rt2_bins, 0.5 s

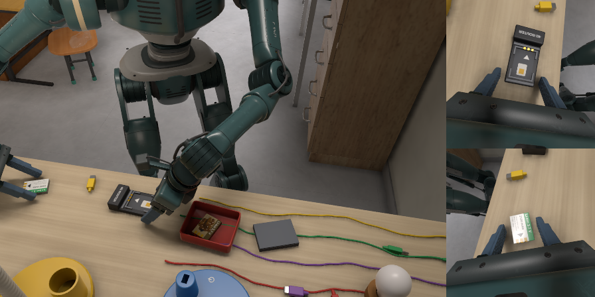R 299 -409 19, 10 67 -74, 99 -15 1, 60. L 445 -148 21, -29 -46 -84, -84 54 0, 76. Base. Camera 956 -160 676, -68 23 -70, 31 95 1

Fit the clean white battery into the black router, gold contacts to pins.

0 128 129 126 128 128 128 197 128 127 126 128 128 128 152 128 128 128
